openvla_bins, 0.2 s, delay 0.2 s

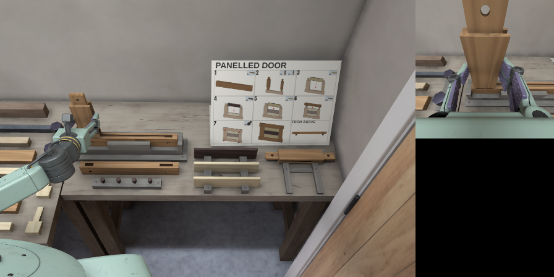R -377 -53 1143, -1 -48 88, 100 0 2, 59. Base. Camera 1078, 2 -59 -81

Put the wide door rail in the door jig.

128 128 128 128 128 128 106 128 128 128
